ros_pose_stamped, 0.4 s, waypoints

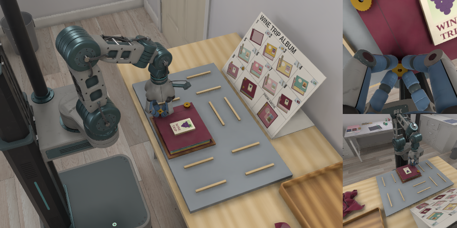R 346 -100 75, 0 0 -100, -94 -35 0, 17, tips 0 -18 157, 18 0 157, 0 18 157, -19 0 157. Base. Camera 59 -1006 1111, 23 63 -74, 94 -35 0
pose: {position: {x: 0.3455, y: -0.1000, z: 0.0753}, orientation: {x: -0.822, y: 0.569, z: -0.001, w: 0.001}}
gripper: {position: 0.0169}
thumb: {thumb_x: 0.0000, thumb_y: -0.0176, thumb_z: 0.1572}
index: {index_x: 0.0176, index_y: 0.0000, index_z: 0.1566}
middle: {middle_x: 0.0000, middle_y: 0.0183, middle_z: 0.1569}
ring: {ring_x: -0.0185, ring_y: 0.0000, ring_z: 0.1566}
base: {forward: 0.0000, left: 0.0000, turn_left: 0.000}

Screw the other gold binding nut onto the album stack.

pose: {position: {x: 0.3455, y: -0.1000, z: 0.0759}, orientation: {x: -0.833, y: 0.554, z: -0.001, w: 0.001}}
gripper: {position: 0.0286}
thumb: {thumb_x: 0.0000, thumb_y: -0.0259, thumb_z: 0.1575}
index: {index_x: 0.0256, index_y: 0.0000, index_z: 0.1569}
middle: {middle_x: 0.0000, middle_y: 0.0263, middle_z: 0.1573}
ring: {ring_x: -0.0264, ring_y: 0.0000, ring_z: 0.1570}
